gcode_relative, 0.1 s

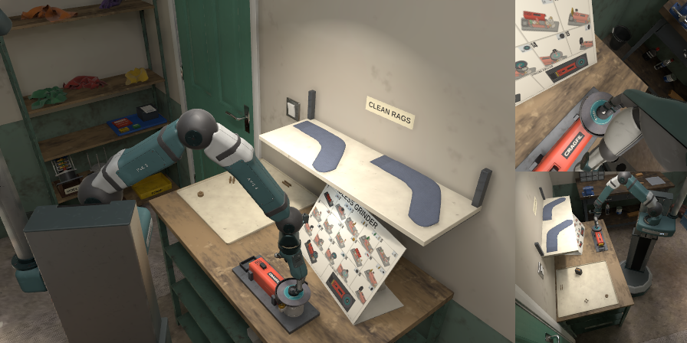R 26 -504 152, 51 28 -81, -69 -43 -59, 96, tips 15 -13 123, 21 100 126, 3 101 125. Base. Camera -934 -357 1139, 84 -6 -54, -8 -100 -2

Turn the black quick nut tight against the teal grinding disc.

G91 G1 X-0.1 Y-8.1 Z-0.5 A0.0 B0.0 C-11.7 S96.0
M100 (index) -0.1 1.0 0.4
M100 (middle) 0.3 1.3 -0.7
